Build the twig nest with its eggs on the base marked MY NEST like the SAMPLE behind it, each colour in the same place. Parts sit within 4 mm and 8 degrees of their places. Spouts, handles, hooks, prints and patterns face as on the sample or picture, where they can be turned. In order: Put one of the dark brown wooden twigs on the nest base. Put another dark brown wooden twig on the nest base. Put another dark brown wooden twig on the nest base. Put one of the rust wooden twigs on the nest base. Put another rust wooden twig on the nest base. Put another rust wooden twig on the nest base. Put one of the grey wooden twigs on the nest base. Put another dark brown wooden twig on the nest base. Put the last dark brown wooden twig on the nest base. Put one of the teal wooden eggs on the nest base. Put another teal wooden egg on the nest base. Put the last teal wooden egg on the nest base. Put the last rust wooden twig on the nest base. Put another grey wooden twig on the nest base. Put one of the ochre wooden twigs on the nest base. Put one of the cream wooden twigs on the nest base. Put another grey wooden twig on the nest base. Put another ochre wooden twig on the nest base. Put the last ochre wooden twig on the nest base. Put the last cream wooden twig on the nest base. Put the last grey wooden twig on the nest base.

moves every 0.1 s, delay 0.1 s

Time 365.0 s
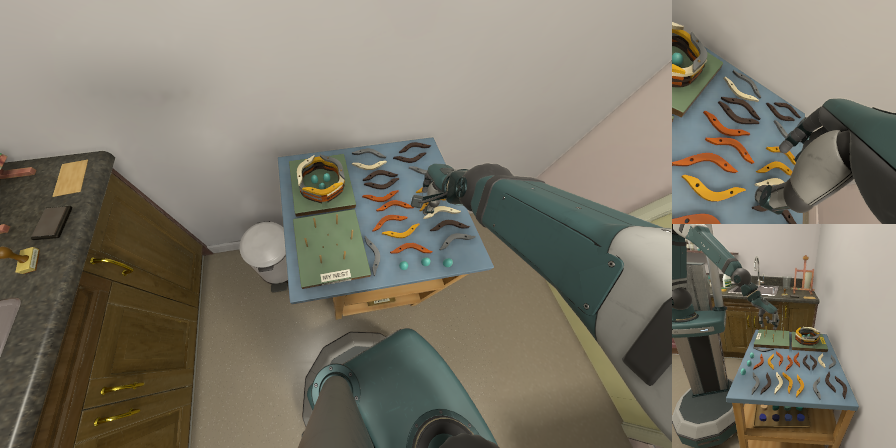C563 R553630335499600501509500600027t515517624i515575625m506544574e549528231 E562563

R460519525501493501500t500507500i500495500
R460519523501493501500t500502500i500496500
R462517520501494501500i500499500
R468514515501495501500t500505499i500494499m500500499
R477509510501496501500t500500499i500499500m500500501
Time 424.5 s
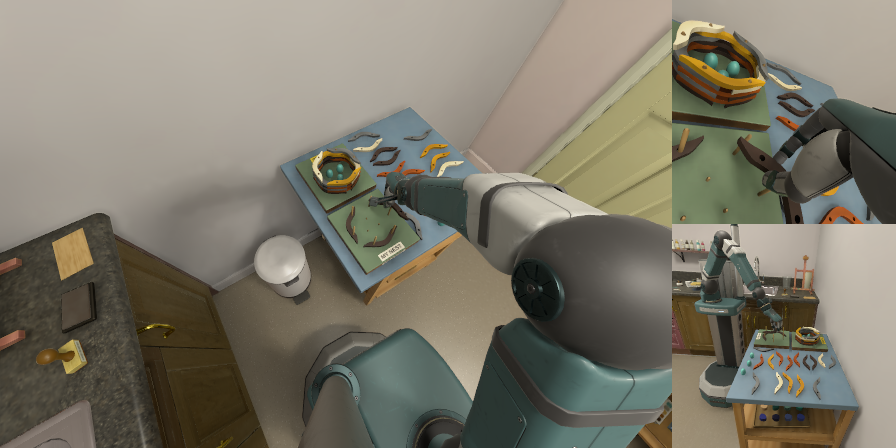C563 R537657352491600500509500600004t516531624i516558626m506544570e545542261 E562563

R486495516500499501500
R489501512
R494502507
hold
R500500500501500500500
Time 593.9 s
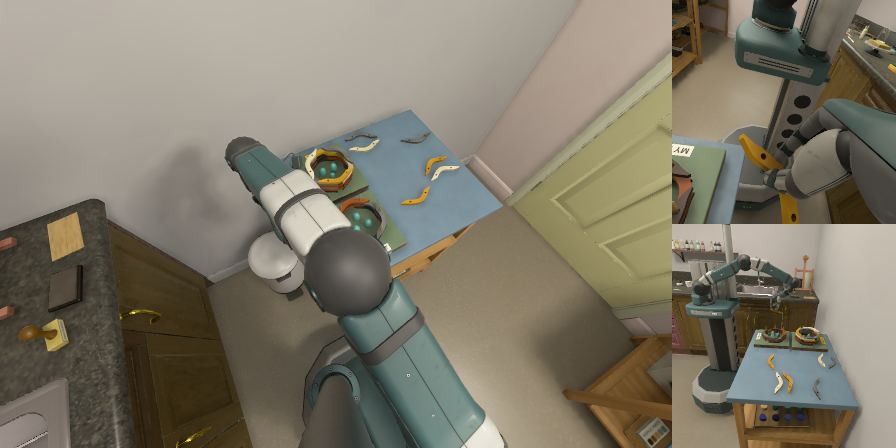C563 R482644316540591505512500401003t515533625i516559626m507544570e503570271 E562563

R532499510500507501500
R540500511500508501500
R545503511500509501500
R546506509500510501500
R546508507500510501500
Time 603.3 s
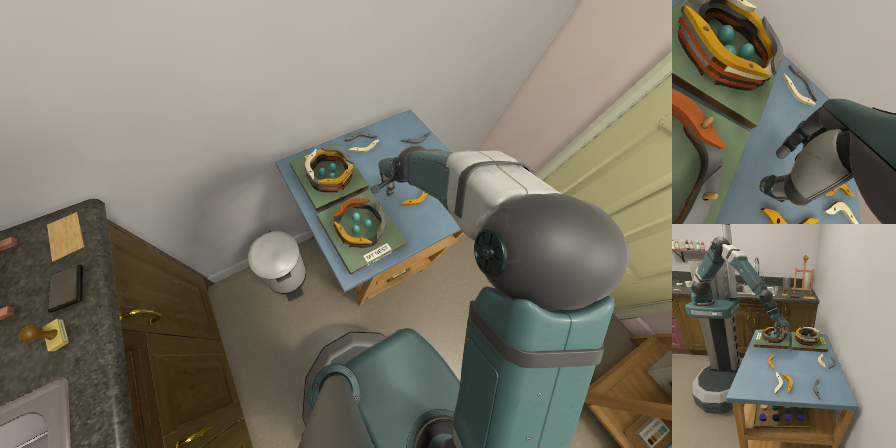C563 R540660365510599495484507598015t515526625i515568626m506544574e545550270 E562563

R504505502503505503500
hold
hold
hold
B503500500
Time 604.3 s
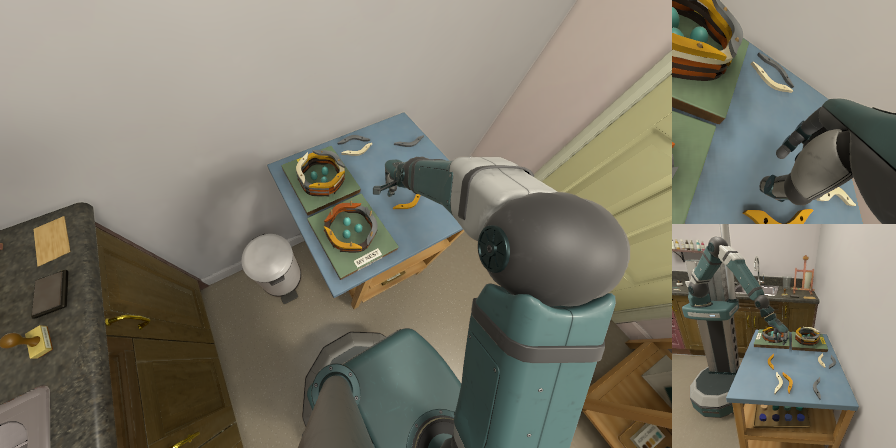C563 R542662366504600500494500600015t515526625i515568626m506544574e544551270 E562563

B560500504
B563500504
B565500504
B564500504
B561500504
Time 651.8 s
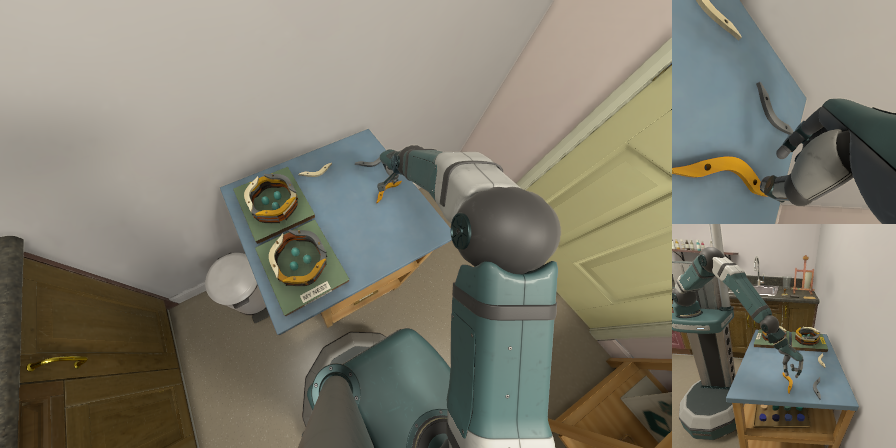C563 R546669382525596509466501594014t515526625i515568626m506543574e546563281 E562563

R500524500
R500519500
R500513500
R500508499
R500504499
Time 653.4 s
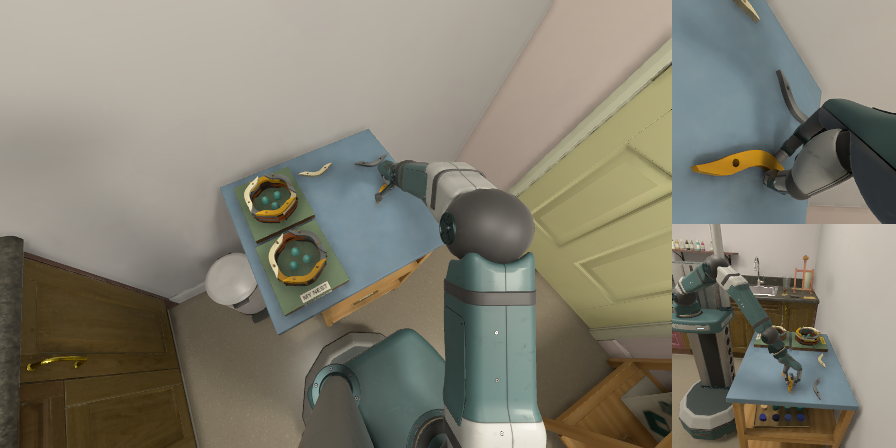C563 R546680382525596509466500594004t515533624i516560626m506543574e546570285 E562563

R478474488500502505500m500500497
R468475481500504507500t500504499
R461477475500505509500
R458479471499505510500
R458482470499505510500
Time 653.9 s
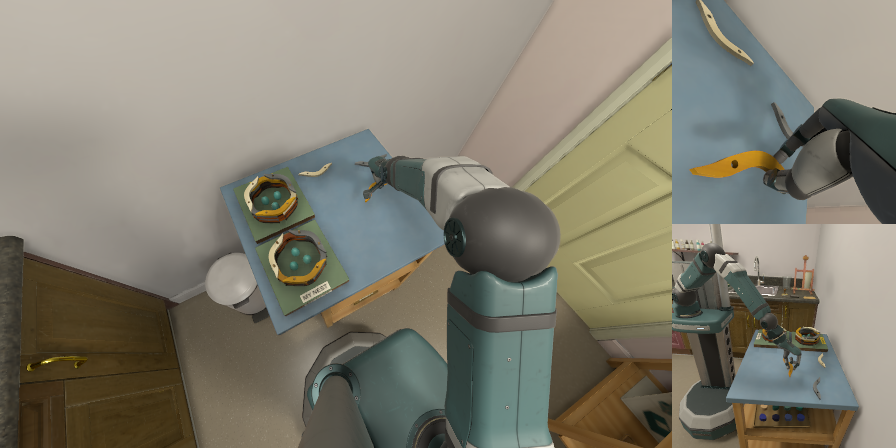C563 R532667374515598508471497596003t515533624i516560626m506544570e541558277 E562563

R459483468499505510500
R460484466498505510500
R461485464498505511500
R462486462498505511500
R464486461497505511500
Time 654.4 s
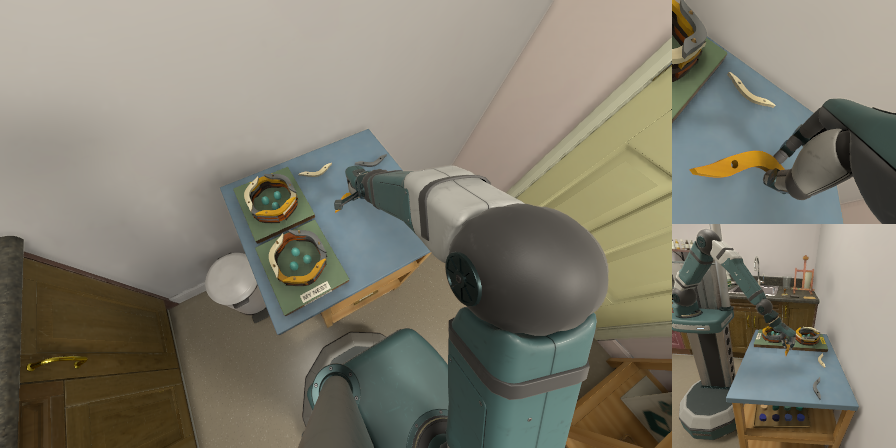C563 R510658356497600506481494598003t515533624i516560626m506544570e535546264 E562563

R466486459497505511500
R468488457497505511500
R469489456496505511500
R472491457496505511500
R476493460496505510500
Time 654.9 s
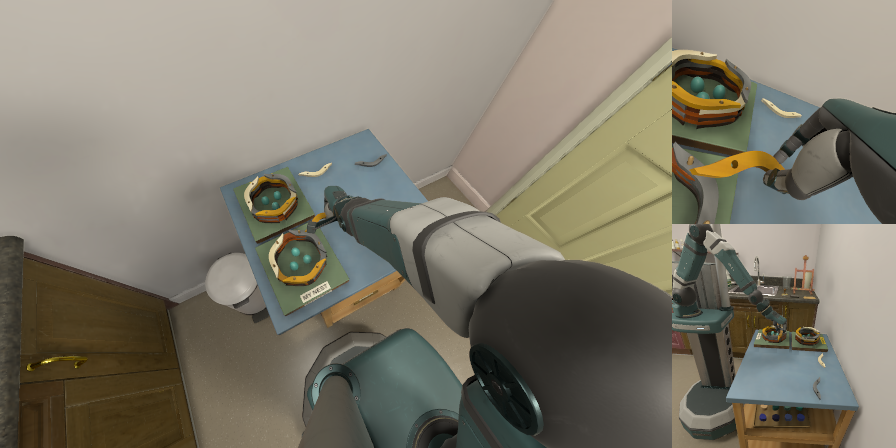C563 R493651334477597502492496600003t515533624i516560626m506544570e532537249 E562563

R483497470496504508500
R489501482
R494503492499500502500
R497501497
hold
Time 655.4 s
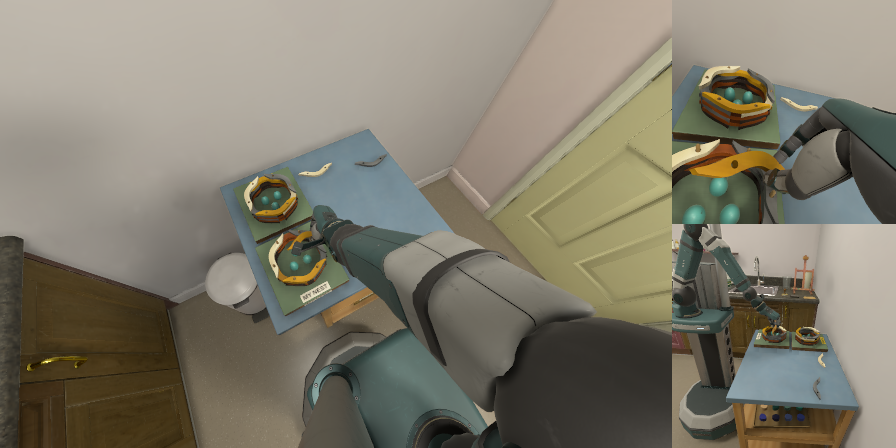C563 R485650321466594499498500600003t515533624i516560626m506544570e531534242 E562563

hold
R500502500499502502500
R501505499499503503500
R501508499500503503500
R501510499500503503500
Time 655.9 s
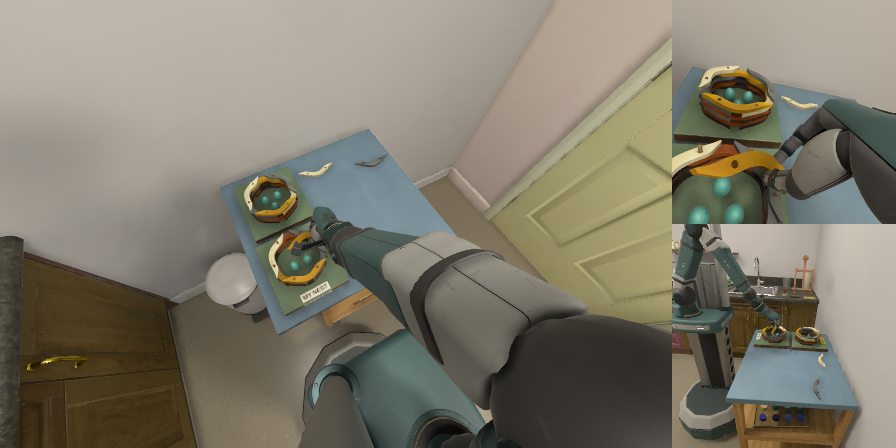C563 R484651320463593500500500600003t515533624i516560626m506544570e531534243 E562563

R500511499
R498509500
R496508500
R495508500500499500500
R495508500
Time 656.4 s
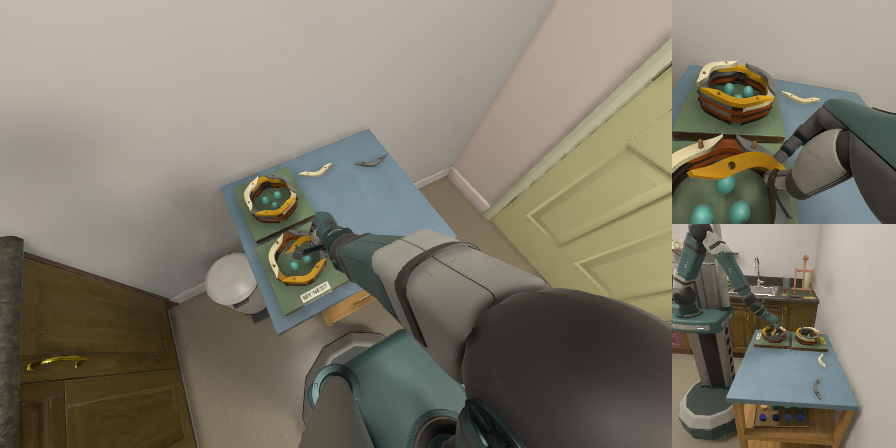C563 R484656320461592500502501600003t515533624i516560626m506544570e529536247 E562563

R496509500
R497508500
R498506500
R499504499501500500500
hold
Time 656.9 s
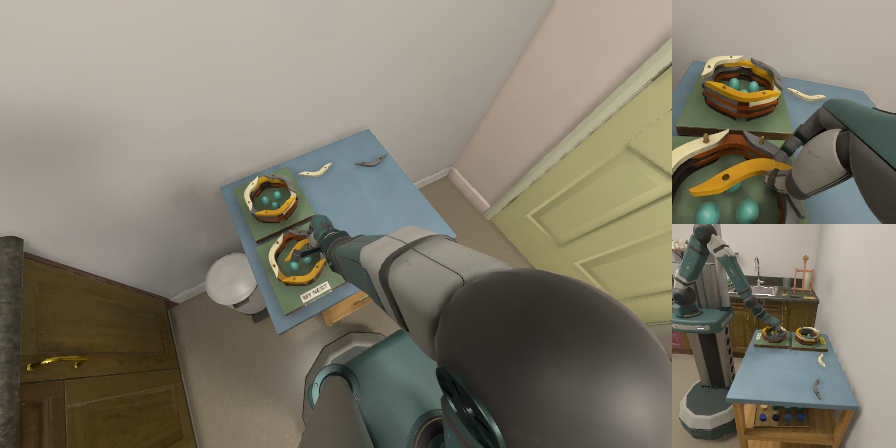C563 R482660320461592500501501600003t515533624i516560626m506544570e527538250 E562563

R500500500500500500500
R500499500
R500494500
R499488501
R493485505
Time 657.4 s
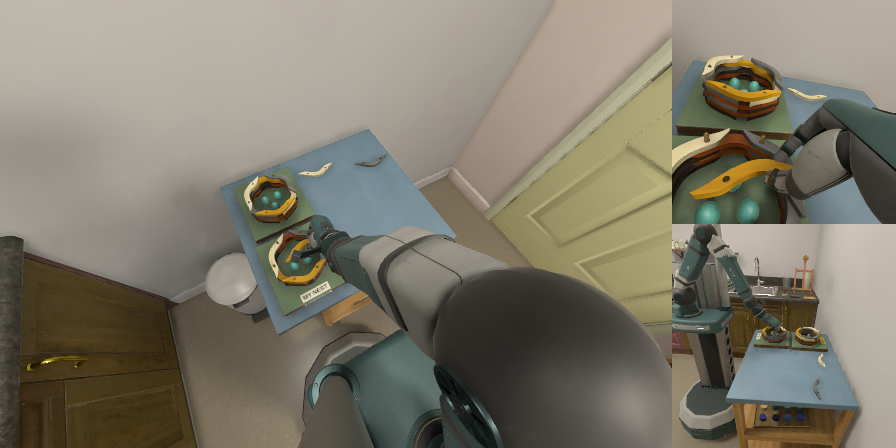C563 R482660320460592500501500600003t515533624i516560626m506544570e527538249 E562563

R484486511500499501500
R478492516500498501500
R476498517500498501500t501504499m500500499
R480502513
R486503508500499501500
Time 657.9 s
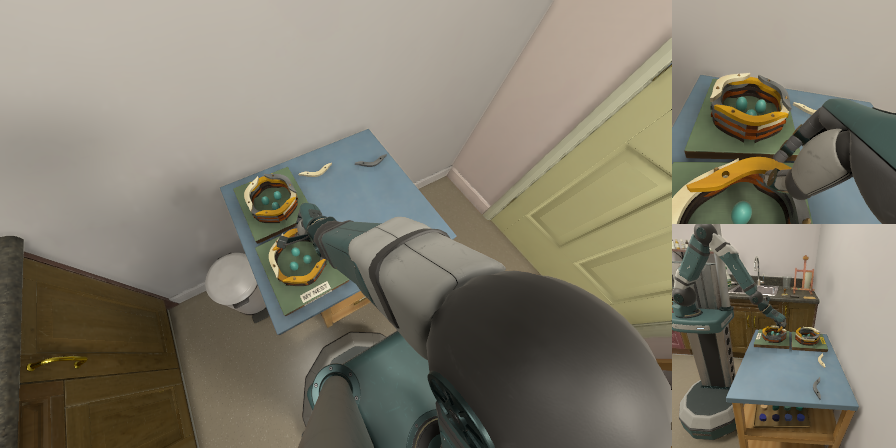C563 R473655326459591499499501600003t515533624i516560626m506544570e525539250 E562563

R493502503
R498500501501500501500
R500500500
hold
hold
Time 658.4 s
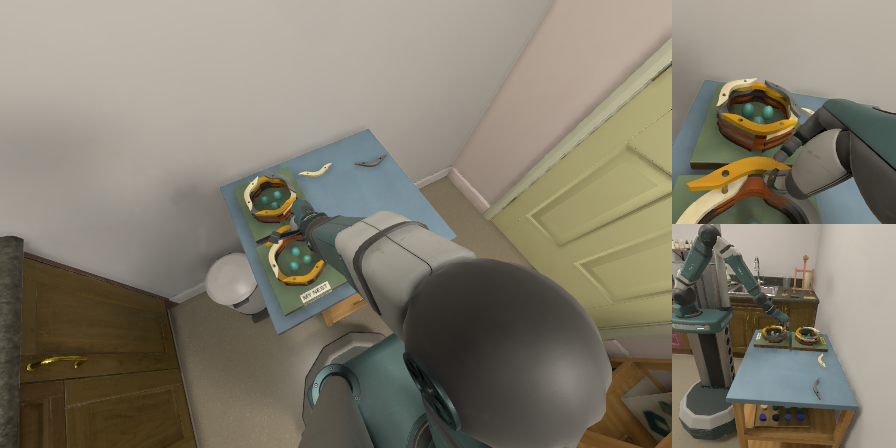C563 R469655329458591499498500600003t515534624i516560626m506544569e523541252 E562563

R500502499500499499500
R500504499500498498500
R500505500500498498500
R500506500
R500506500
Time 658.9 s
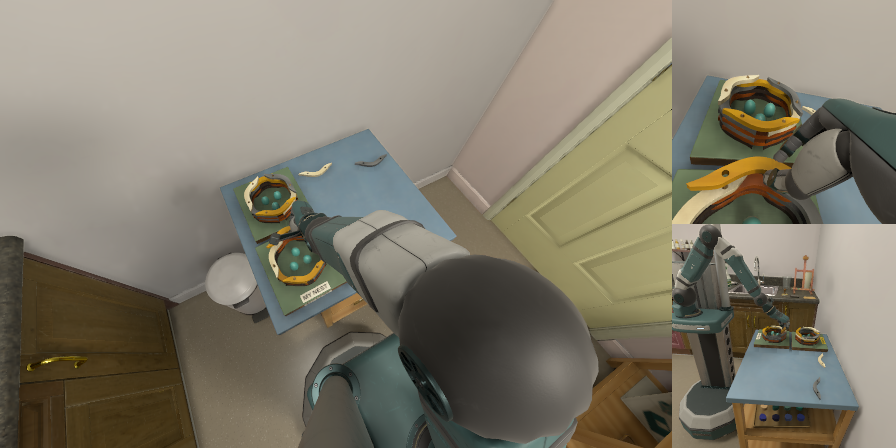C563 R469657329461592498496500600003t515534624i516560626m506544569e522541253 E562563

R500507500
R500507500
R500506500
hold
hold
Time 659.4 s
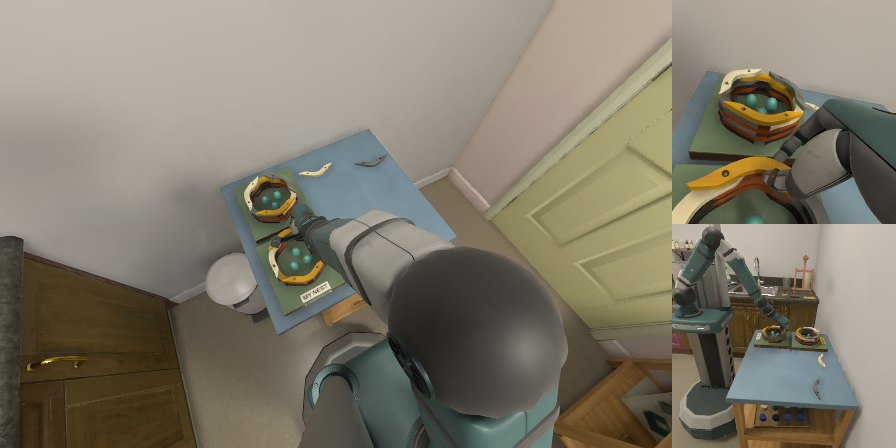C563 R469661329461592498496500600003t515534624i516560626m506544569e521543255 E562563

hold
R500503500
R500505500
hold
R501501499
hold
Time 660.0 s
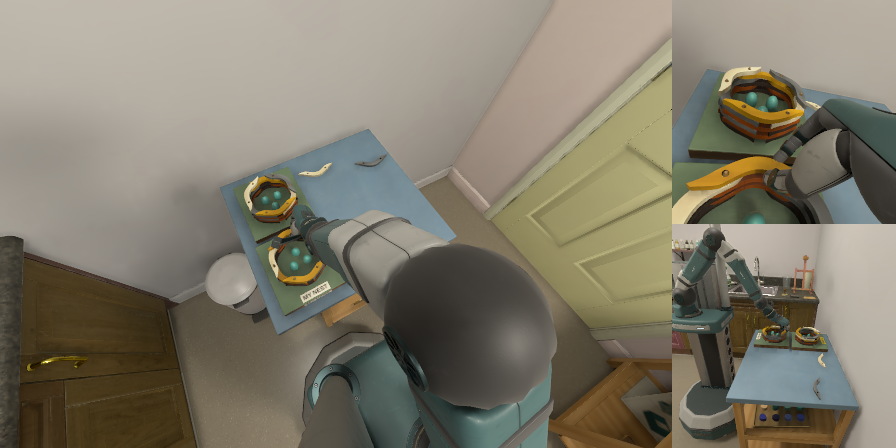C563 R469662329460592498496500600003t515534624i516560626m506544569e521544256 E562563

hold
R500500500t501503499i500497499
Rt500501500i500499500
Rt500499500i500501500
Rt500497500i500503500
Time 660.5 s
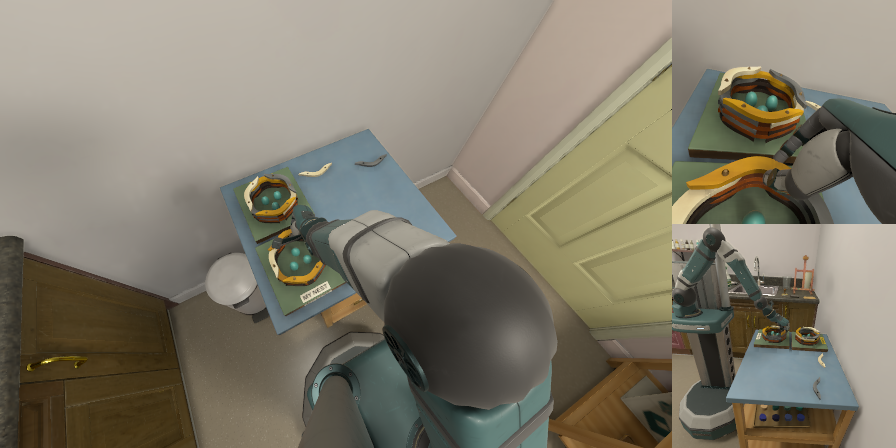C563 R469662329460592498496500600004t515533625i516560626m506544569e521544256 E562563

Rt500495500i500505500
Rt500492500i499509500m500500502
Rt500495500i500506500m500499503
Rt500498500m500499503
Rm500500502
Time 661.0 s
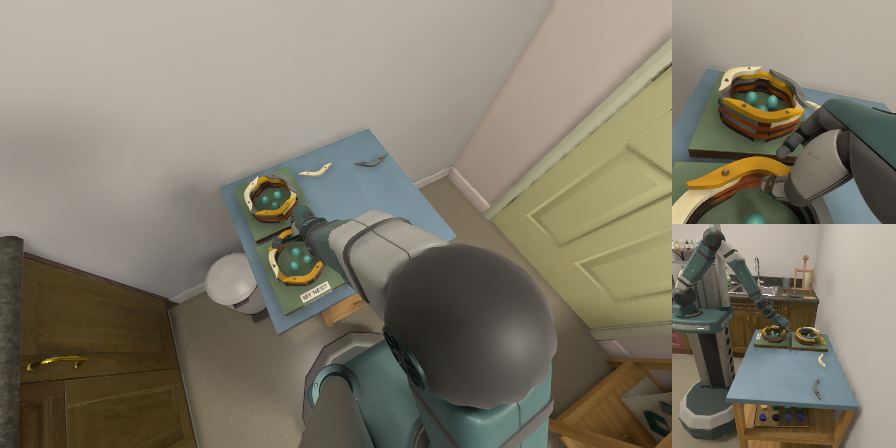C563 R469662329460592498496500600014t515526625i516568626m506543572e521544256 E562563

Ri500499500m500500502
R500499500m500501502
R500494500
R500488501
R500481509500500499500
R499477520
R500482534500501498500
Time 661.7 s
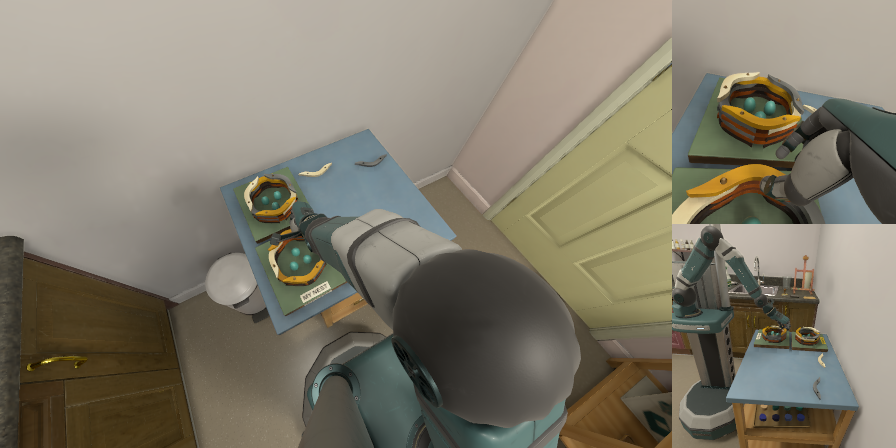C563 R469657330461592498496500600014t515526625i516567626m506544574e522542254 E562563

R501490545500501497500
R503497551500501496500
R505500552501500496500
R507503551501500496500
R508505550501501497500
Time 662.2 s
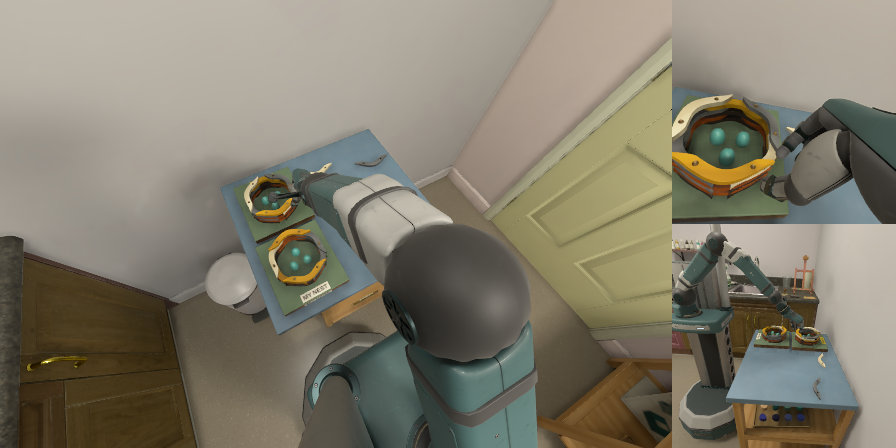C563 R470653353467594499497501600014t515526625i516567626m506544574e522549263 E562563

R511508550501501497500
R512510550501501497500
R514513549501501497500
R514516547500501497500
R514520541500501497500
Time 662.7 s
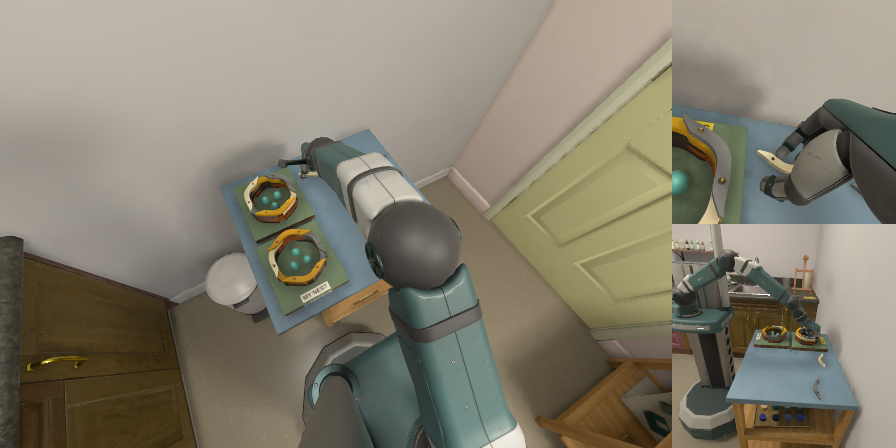C563 R475657380473596499499501600014t515526625i516567626m506544574e521566279 E562563

R512522533
R508519520501500499500
R504515509
R502508502501500500500
hold
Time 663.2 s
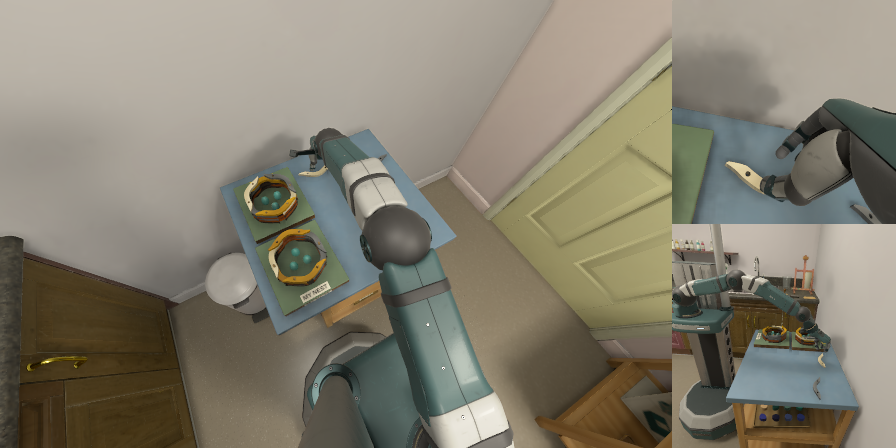C563 R480667395476597499499501600014t515526625i516567626m506544574e522585288 E562563

hold
R500504500
R500510500
R501517500
R501521500501501501500
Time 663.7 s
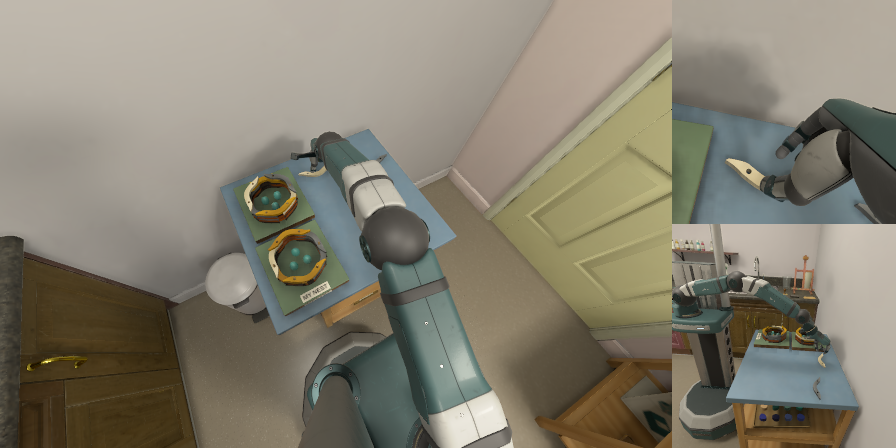C563 R480670395476597499500501600014t515526625i516567626m506544574e522586288 E562563

R501520500
R500516500
R500511500
R500507500
R500503500
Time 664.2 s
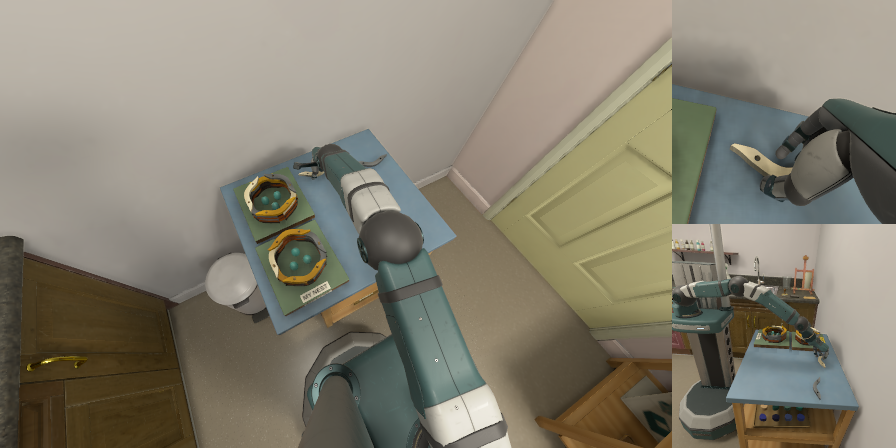C563 R481680395476597500500500600014t515526625i516567626m506544574e521592290 E562563

hold
hold
Rt500506500i500493500
hold
Ri500492500
Rt500505499i500495499
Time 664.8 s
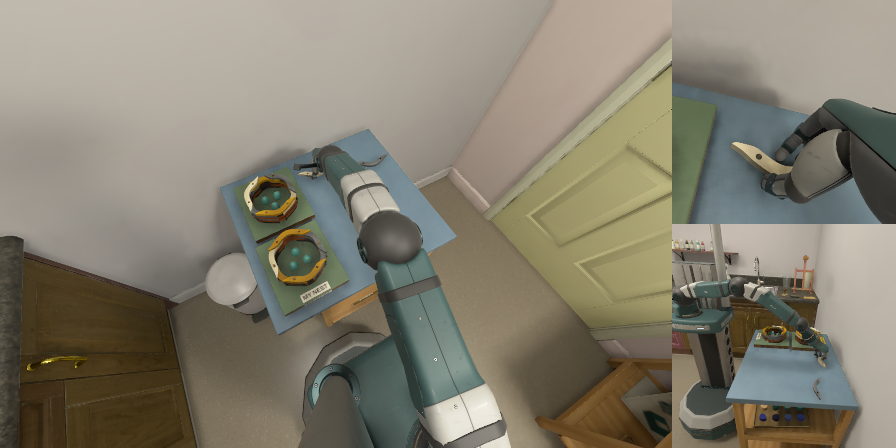C563 R480680395475597500500500600008t515530625i516563626m506544574e521592290 E562563

Ri501494498m500500499
Rt500504499m500500498
Rm500500497
Rm500500497
R500497499m500500497
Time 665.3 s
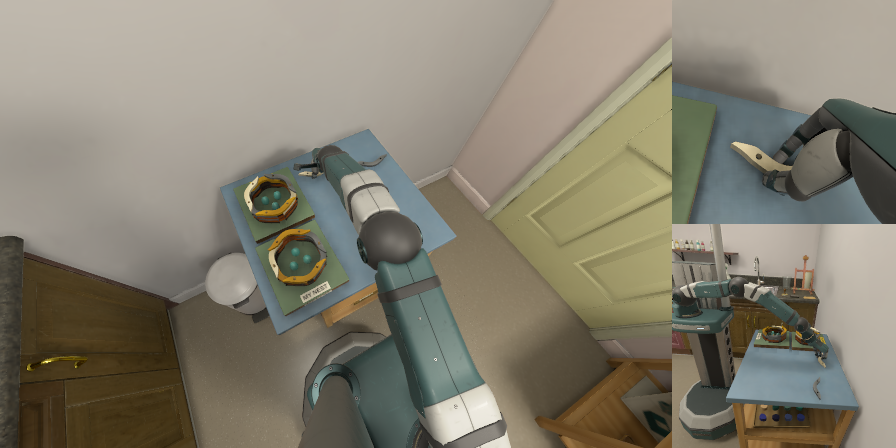C563 R480680395475597500500500600004t516532624i516558625m506544573e521592290 E562563

R500492499
R500482499
R500470498500499499500
R500461491501496497500
R499456482502493495500
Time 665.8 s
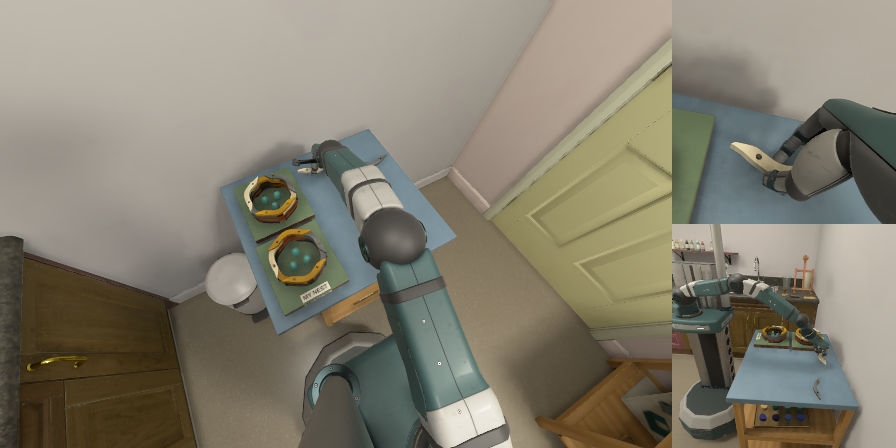C563 R481673394476597500500500600004t515532625i516558625m506544570e522587288 E562563

R499459474503490494500
R499465468504487492500
R499472464505486491500
R499479462505485491500
R499484463504485490500
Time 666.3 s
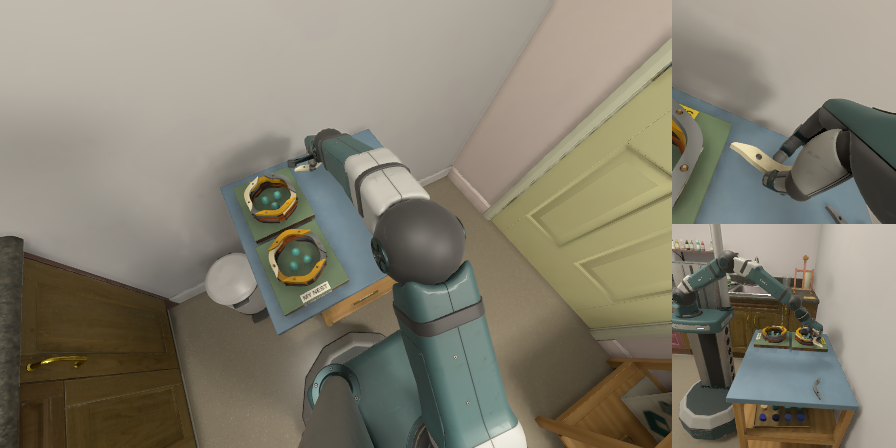C563 R481653380488599504480494598004t515532625i516558625m506544570e523563277 E562563

R499488464504486491500
R500491464504486491500
R501493463505486491500
R502495463505486491500
R502496463505485490500
